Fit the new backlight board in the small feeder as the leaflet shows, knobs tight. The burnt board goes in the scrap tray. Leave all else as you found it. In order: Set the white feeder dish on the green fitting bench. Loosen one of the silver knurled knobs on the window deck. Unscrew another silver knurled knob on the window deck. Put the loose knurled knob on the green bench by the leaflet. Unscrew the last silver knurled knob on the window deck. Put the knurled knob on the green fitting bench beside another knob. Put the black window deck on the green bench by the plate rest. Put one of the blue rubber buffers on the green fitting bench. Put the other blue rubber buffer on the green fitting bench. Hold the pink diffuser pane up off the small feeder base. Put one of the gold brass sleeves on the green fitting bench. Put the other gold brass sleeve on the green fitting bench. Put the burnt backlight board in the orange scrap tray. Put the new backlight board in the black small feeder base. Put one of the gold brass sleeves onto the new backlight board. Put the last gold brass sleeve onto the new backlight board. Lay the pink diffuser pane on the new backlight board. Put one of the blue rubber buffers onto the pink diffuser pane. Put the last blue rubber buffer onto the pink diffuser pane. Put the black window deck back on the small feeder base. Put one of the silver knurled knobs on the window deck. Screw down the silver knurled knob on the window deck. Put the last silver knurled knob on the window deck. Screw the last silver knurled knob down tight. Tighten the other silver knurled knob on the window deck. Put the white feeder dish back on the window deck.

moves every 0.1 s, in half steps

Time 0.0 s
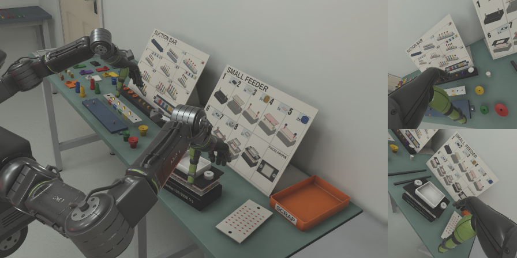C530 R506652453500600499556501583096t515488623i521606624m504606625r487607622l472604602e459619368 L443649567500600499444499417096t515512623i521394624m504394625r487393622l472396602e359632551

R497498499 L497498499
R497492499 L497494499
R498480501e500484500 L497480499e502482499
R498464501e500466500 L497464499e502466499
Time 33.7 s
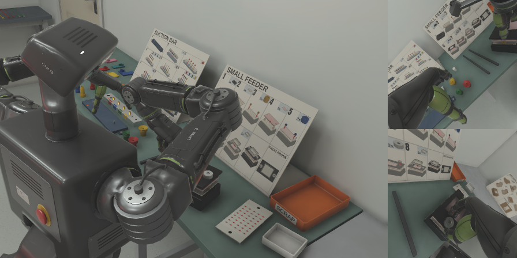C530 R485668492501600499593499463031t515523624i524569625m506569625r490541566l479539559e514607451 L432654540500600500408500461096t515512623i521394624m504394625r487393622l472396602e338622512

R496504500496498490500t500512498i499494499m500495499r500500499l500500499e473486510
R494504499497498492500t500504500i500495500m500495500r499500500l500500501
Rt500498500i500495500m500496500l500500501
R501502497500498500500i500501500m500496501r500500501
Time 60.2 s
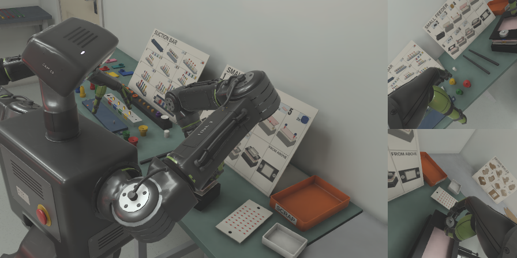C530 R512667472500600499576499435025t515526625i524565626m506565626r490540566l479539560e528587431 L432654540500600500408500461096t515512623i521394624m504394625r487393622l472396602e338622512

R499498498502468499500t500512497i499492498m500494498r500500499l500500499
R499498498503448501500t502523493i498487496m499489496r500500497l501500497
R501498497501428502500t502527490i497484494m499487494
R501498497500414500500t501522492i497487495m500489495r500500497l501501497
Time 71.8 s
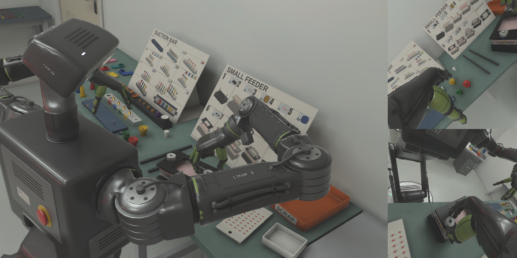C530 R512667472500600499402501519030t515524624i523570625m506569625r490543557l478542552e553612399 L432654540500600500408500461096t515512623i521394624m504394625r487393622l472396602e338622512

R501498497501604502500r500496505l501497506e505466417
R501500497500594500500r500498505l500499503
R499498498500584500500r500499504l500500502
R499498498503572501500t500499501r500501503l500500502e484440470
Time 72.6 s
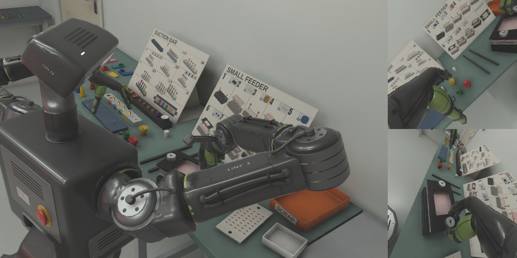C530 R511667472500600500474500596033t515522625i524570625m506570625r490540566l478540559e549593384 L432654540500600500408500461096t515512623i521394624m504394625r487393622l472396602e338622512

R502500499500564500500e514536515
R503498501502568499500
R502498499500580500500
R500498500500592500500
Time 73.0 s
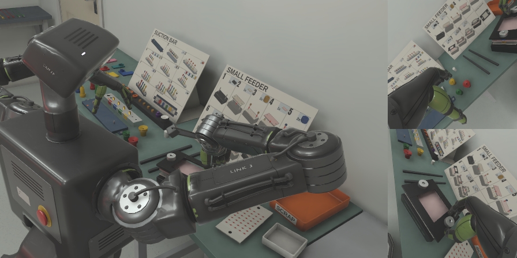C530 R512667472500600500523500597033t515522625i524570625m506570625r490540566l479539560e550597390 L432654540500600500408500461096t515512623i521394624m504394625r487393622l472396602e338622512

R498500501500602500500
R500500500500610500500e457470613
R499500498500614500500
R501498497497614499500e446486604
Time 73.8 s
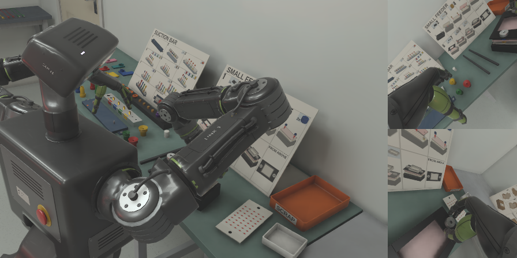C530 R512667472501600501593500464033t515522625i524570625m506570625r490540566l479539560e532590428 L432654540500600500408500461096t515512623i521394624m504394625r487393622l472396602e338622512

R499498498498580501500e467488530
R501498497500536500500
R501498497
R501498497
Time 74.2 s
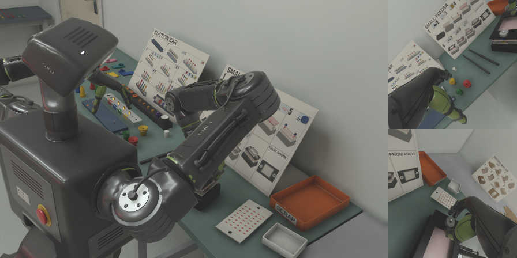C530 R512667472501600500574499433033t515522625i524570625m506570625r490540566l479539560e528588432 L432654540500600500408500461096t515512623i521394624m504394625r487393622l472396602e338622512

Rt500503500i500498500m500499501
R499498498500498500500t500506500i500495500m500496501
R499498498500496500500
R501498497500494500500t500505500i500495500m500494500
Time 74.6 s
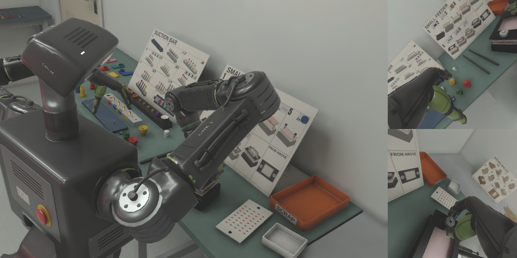C530 R511667472501600500575499434025t515527625i524566625m506567626r490540566l479539560e528588432 L432654540500600500408500461096t515512623i521394624m504394625r487393622l472396602e338622512

R501498497501490502500t501506499m500497499
R501500497501476502500t502518495i499492498m500492497r500501498l500501498
R501500497500454500500t503528489i498488496m500488494r500500497l501500497
R501498497499434498500t502525491m500489495r500500497l501500497
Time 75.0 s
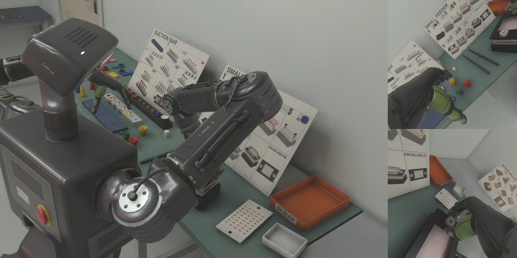C530 R511667472500600500586500449020t516530624i524564625m506564625r490540564l479539558e529587430 L432654540500600500408500461096t515512623i521394624m504394625r487393622l472396602e338622512

R502498496502418499500t501523492m500489496r500500497l501500497e514482466
R502498496502410499500t501521493r500500497
R502498496500408500500t501520493i498491497m500491496r500500497l500500498
R503498498500408500500t501517495i499492498m500492497r500500497l500500498e537496437
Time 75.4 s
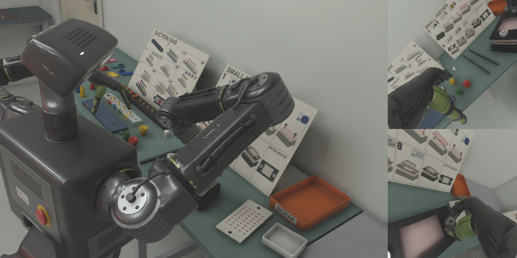C530 R511667472500600500599500511020t515530624i524564625m506564625r490540561l479539555e534585421 L432654540500600500408500461096t515512623i521394624m504394625r487393622l472396602e338622512

R503498498500408500500t501515495i499493498m500493497l500501498
R502498499502408499500t500514496i499494498m500494498r500501497l500501498
R502498499502408499500m500495498l500501498e544518412
R502498499500408500500t500515496m500494498
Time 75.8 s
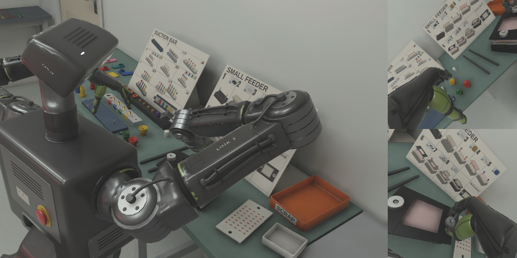C530 R511667472500600500570500572020t515529624i524564625m506564625r490541557l479540552e543587404 L432654540500600500408500461096t515512623i521394624m504394625r487393622l472396602e338622512

R502498499500408500500t501517495i499493498m500493498r500501499l500501499e533526409
R502498499501414502500t501518495
R502498499501420502500t501517495m500492497r499502499e512510439
R502498499501424502500
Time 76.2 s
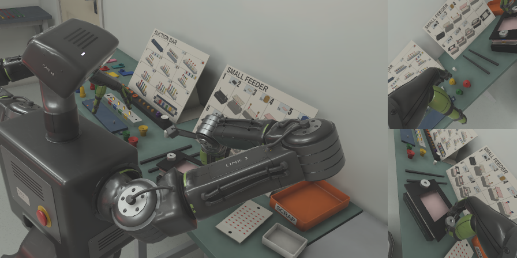C530 R511667472500600499513501599020t515530624i524564625m506565625r490542556l478541551e548591388 L432654540500600500408500461096t515512623i521394624m504394625r487393622l472396602e338622512

R502498499501432502500t501515495m500493497
R503498501503438501500e513530483
R501498502502438499500t501514496i498494499e524558490
R500496500502434499500t501517495i498493498e528582497
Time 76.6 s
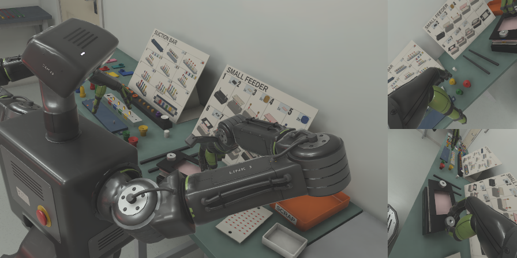C530 R511667472500600500465500594020t515529624i524564625m506564625r490543556l478541551e551598384 L432654540500600500408500461096t515512623i521394624m504394625r487393622l472396602e338622512

R502496499500430500500t501518495e524584509
R502496499500422500500t500518495
R500496500500414500500t500517495
R499496498502408499500i499491497
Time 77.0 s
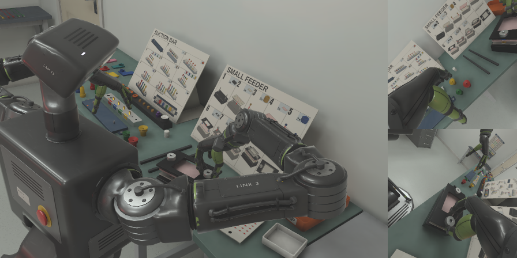C530 R512667472500600499421500561020t516530624i524565625m506565625r490543556l478541551e555612389 L432654540500600500408500461096t515512623i521394624m504394625r487393622l472396602e338622512

R499496498502406499500e495524571
R499496498500404500500
R499496498500406500500e481508587
R499496498499406498500
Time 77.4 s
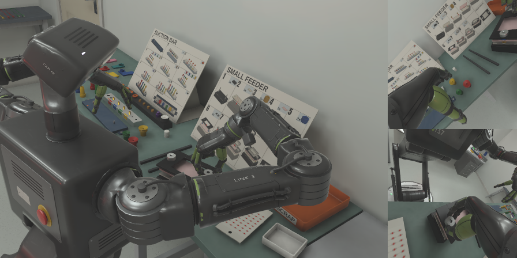C530 R512667472499600500400499505020t516530624i524564625m506565625r490543556l478541551e553616404 L432654540500600500408500461096t515512623i521394624m504394625r487393622l472396602e338622512

R499496498499406498500e470496584
R499498498499406498500e465486580
R498498497501406497500
R498496497499428498500
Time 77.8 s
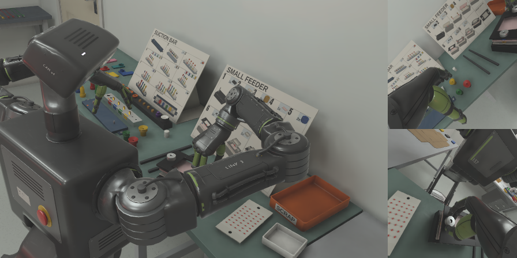C530 R512667472499600501425500434020t516530624i524564625m506565625r490543556l478541551e546615420 L432654540500600500408500461096t515512623i521394624m504394625r487393622l472396602e338623512

R501496497498466497500
R500498496
hold
Rt500516495i498492498
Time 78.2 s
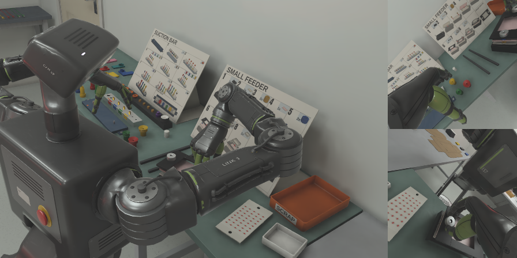C530 R512667472500600500435500424020t515530624i524564625m506565625r490543556l478541551e545615423 L432654540500600500408500461096t515512623i521394624m504394625r487393622l472396602e338623512

R501498497500508500500t500508498i499496499m500496499
R500498496500520500500t500499500i500501500m500501500
R500498496500550500500t500497500i500502500m500502500e518498468
R501498497500586500500t501496500i500505500m500504500
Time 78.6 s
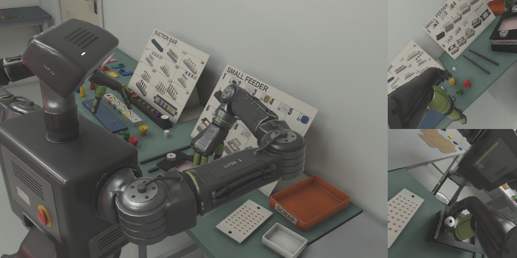C530 R511667472500600500422500437024t515527624i524566625m507566625r490543556l478541551e546616420 L432654540500600500408500461096t515512623i521394624m504394625r487393622l472396602e338622512

R502498496500608500500t501495500i500506500m500505500r500499502l500499501e536496417
R502498496500612500500i500504500r500499504l500499503
R501496497501614502500t500498500i500501500r501497505e526488402
R501496497501614502500r500499506l501499506
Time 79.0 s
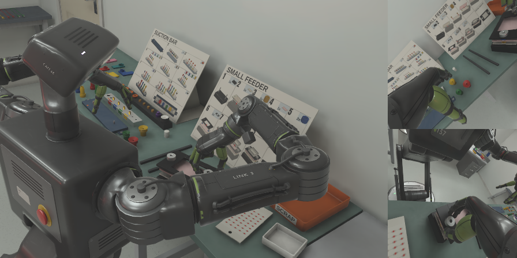C530 R512667472501600499401501513033t515523624i524571625m507571625r490541560l478540554e553614401 L432654540500600500408500461096t515512623i521394624m504394625r487393622l472396602e338622512

R501498497501610502500l501500503e508470410
R499498498501602502500r500501503l500500503
R499496498503592501500r500500502l500500502e491446447
R499496498503578501500r500500502
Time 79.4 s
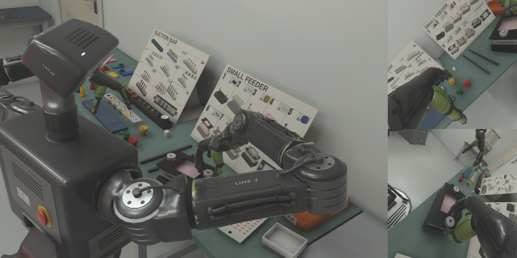C530 R512667472500600500437500577033t515522624i524570625m507571625r490541565l478540558e553606385 L432654540500600500408500461096t515512623i521394624m504394625r487393622l472396602e338622512

R499498498500568500500
R499500498500564500500
R499500498500564500500l501499501e494482501
R501498497500566500500e504512507
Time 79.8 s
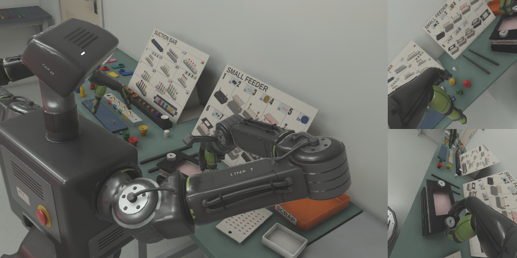C530 R511667472500600500480500598033t515522624i524570625m507571625r490541566l478540559e551598384 L432654540500600500408500461096t515512623i521394624m504394625r487393622l472396602e338622512

R503498498501570502500
R502498499500576500500
R500500500500586500500
R498498501500596500500
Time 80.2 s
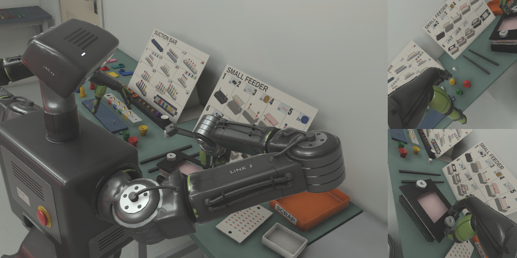C530 R512667472500600500536500593033t515522624i524570625m507571625r490540566l479539560e550597392 L432654540500600500408500461096t515512623i521394624m504394625r487393622l472396602e338622512

R500498500500604500500e465468606
R500500500500610500500
R501500497498614501500e448476610
R500500496497614499500
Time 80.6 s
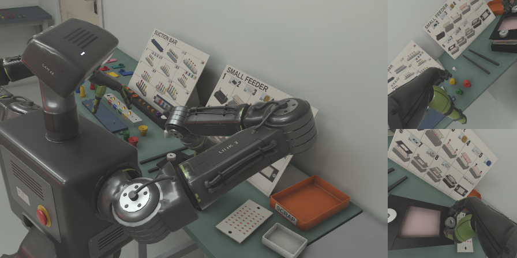C530 R512667472499600501592500540033t515522624i524570625m507571625r490540566l479539560e542592414 L432654540500600500408500461096t515512623i521394624m504394625r487393622l472396602e338622512

R500498496497614499500e445488586
R498500497498614501500e445486571
R499498498498614501500e455494556
R499498498498606501500e464500544
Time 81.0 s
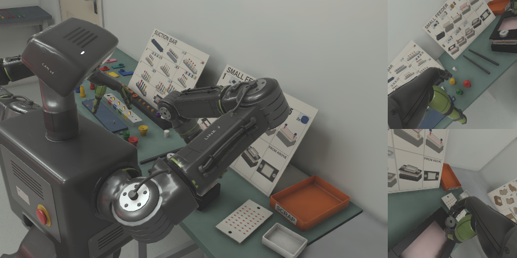C530 R512667472500600501595500468033t515522624i524570625m507571625r490540566l479539560e532590429 L432654540500600500408500461096t515512623i521394624m504394625r487393622l472396602e338622512

R499500498498566501500
R501498497500524500500
hold
hold
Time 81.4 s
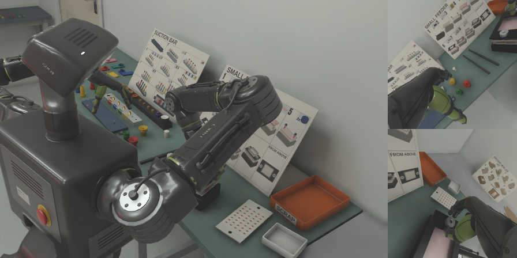C530 R512667472501600500574499433033t515522624i524570625m507571625r490540566l479539560e530590431 L432654540500600500408500461096t515512623i521394624m504394625r487393622l472396602e338622512

Rt500505500i500496500m500495500
R499498498500496500500
R499498498500492500500t500505500i500496500m500495500
R501498497500488500500t500502500m500499500
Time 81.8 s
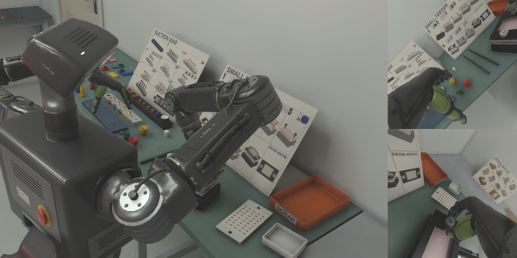C530 R512667472501600500576499435025t516527624i524566625m507566625r490540566l479539560e530590431 L432654540500600500408500461096t515512623i521394624m504394625r487393622l472396602e338622512

R501498497501470502500t500510497i499496499m500495498r500500499l500500499
R501498497501448502500t501518494i498493498m499491496r500500497l500500497e503488486
R501498497500428500500t501515495m499492497l501500497
R502498496502414499500t500517495i499492498m500491497r500500497
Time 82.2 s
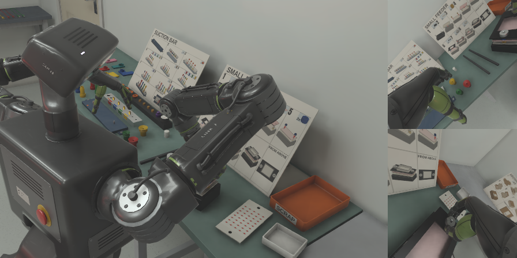C530 R511667472500600500591500459021t516529624i523565625m506565625r490540564l479539558e531588428 L432654540500600500408500461096t515512623i521394624m504394625r487393622l472396602e338622512

R502498496502410499500t501520493i499491497m500490496r500500497l501501497e525486454
R502498496500408500500t501523492i499490497m500489496
R502498499500408500500t501526490i499489496m500488495r500500497l500500498
R502498499502408499500t501529488i498487496m500487494r500501497l500500498e541504425
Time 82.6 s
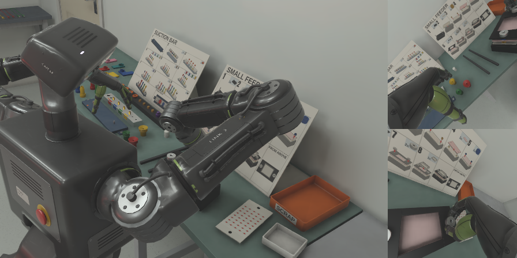C530 R511667472500600500594500533020t516530624i524564624m506564625r490540560l479540554e538587416 L432654540500600500408500461096t515512623i521394624m504394625r487393622l472396602e338622512

R503498498502408499500l500500498
R503498498500408500500i498488496r500501497l500501498
R502498499500410500500t502527489i498488496e538524406
R503498501501410502500t501525490i498489496m499488495r500501498l500501499
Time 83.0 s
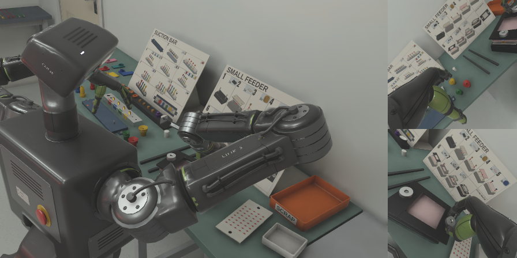C530 R511667472500600499552500585020t516530624i524564625m506564625r490541557l479540552e547591398 L432654540500600500408500461096t515512623i521394624m504394625r487393622l472396602e338622512

R503498501501414502500t501523492i498490497l500501499e521522424
R502498499501420502500t501523492m499489496r499501499e508506444
R502498499501426502500r499501499
R503498501501432502500t501522492i499490497
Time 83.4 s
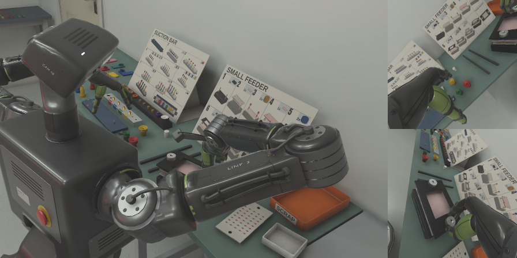C530 R511667472500600499501501600020t516530624i523564625m505564625r490542556l478541551e549593385 L432654540500600500408500461096t515512623i521394624m504394625r487393622l472396602e338622512

R503496501501436502500e513532487
R503496501502436499500
R503498501502434499500t500521493i499491497m501490496
R503496501501430502500m501491496
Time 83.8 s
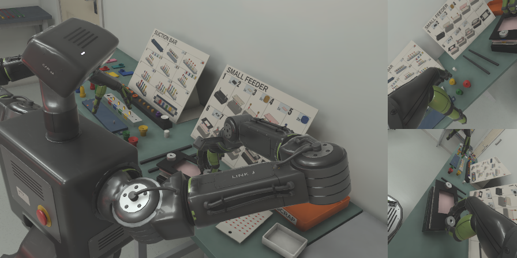C530 R511667472501600500449500586020t516530624i524564625m505564625r490543556l478541551e552601384 L432654540500600500408500461096t515512623i521394624m504394625r487393622l472396602e338622512

R500496500501420502500t499520493
R500496500500412500500
R500496500500408500500e499530567
R500496500500406500500
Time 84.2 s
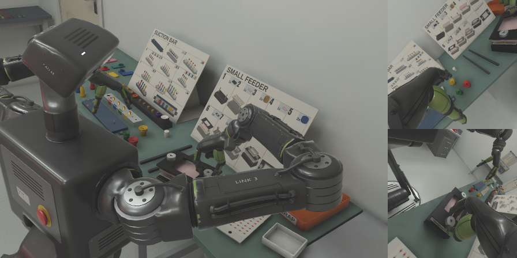C530 R512667472500600500408500540020t515530624i524564625m506565625r490543556l478541551e554611393 L432654540500600500408500461096t515512623i521394624m504394625r487393622l472396602e338622512

R500496500500406500500
R500496500498406501500t501521492m499489495e480510585
R499496498497406499500
R497496499499406498500
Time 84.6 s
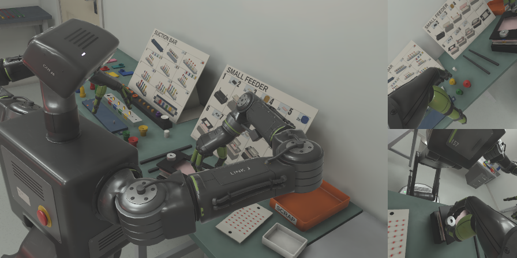C530 R512667472500600500404500472020t515530623i524564625m506565625r490543556l478541551e550614410 L432654540500600500408500461096t515512623i521394624m504394625r487393622l472396602e338623512

R497496499499406498500t501523492i498489497m500488495e466500578
R499496498499414498500t501525491i498488496
R498496497499446498500m500487495
R498496497499478498500t501524491m500488495
